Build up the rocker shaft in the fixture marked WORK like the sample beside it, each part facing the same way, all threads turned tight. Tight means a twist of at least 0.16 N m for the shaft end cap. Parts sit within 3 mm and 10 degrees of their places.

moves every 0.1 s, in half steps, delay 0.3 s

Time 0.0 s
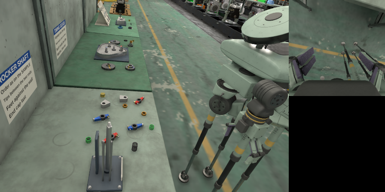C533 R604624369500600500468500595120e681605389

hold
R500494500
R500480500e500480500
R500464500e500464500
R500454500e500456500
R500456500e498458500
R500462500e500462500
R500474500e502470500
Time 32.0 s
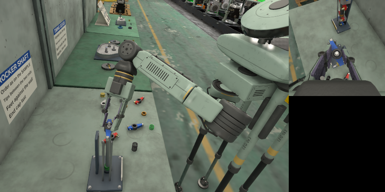C533 R485609366482581445405500531031e569578349

R500562500e500526488
R500564500e498530488
R502562500e498528490
R502562500e498526492
R500562502e498520494
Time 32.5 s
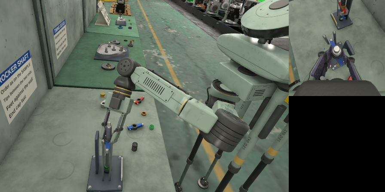C533 R485625366481581445405500531031e568585346

R500562500e502498500
R500562500e500500500
R500560500e496516496
R500552502e494522496
R502542502
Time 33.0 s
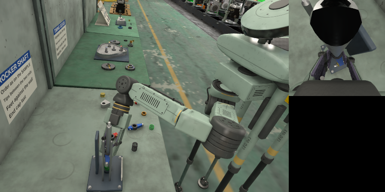C533 R485642366482581444405500531031e568589345

R500530500
R500520500
R500512500
R500506500
hold
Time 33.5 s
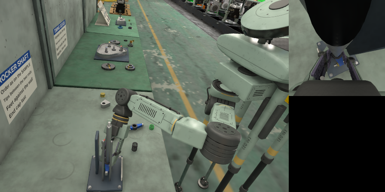C533 R485653366482581445405500531031e567594344

hold
hold
hold
R500500500500500500510
R500500500500500500505
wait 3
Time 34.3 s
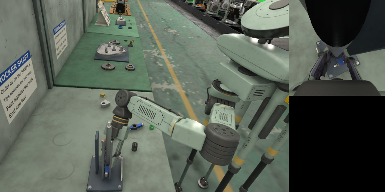C533 R485654366482581445405500531034e567595344

hold
R504486508
R508472518
R514464536e494474510
R518462556
R519462576500504498500
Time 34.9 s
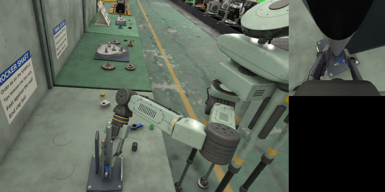C533 R486651367481581445405500531036e567593344

R517470588502508498500
R509480596504514498500e458484530
R503488602504520496500e454484534
R501492602504522496500
R501494600504524496500
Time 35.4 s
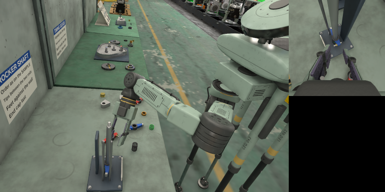C533 R490642389479582447407500538036e559588350

R499494604504524496500e448496542
R499494602504524498500e448494548
R499494604504524498500e450494550
R501494604504524498500e450496554
R501496602504524500500e452496558
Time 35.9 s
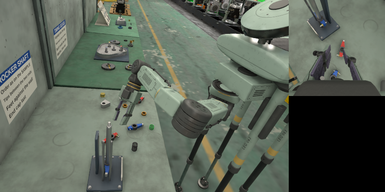C533 R491640417470585456418501557036e544586361

R499496604502524500500e453494560
R499498602502524500500e455498566
R501500604502524502500e457500568
R501502602502524502500e461500572
R501502602500524502500e465498572
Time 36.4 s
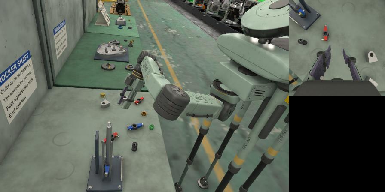C533 R491639446462586465433501575036e531585379

R499504602500524502500e467502576
R499508604500526504500e471504578
R501516600500526504500e475508574
R501524594500526504500e479512568
R499536574498524504500e484516552
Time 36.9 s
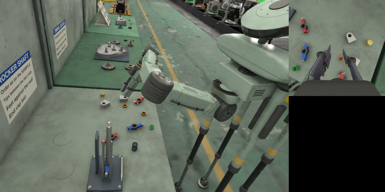C533 R491640475453585475452500588036e521585400

R500544548498522504500
R500540524500516504500
R500534512500510504500
R500522504500506502500
R500512500
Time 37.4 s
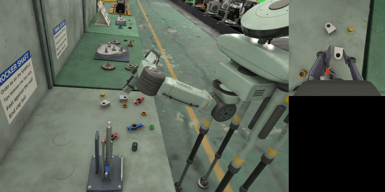C533 R491650492446582484471500596036e517589413

R500508498500502500500
hold
hold
hold
hold
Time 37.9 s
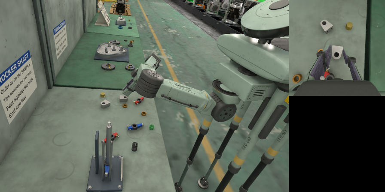C533 R491653493444582485474500597036e516591413

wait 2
R500502500500500500517
R500506500
R500510500
R498514500
R498524502e498504504
R500534502
R500534500
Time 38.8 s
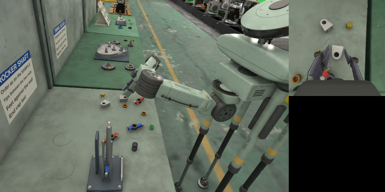C533 R491655493444582485474500597053e516592413

R500530500
R500522500
R500514500
R500506500
R500502500
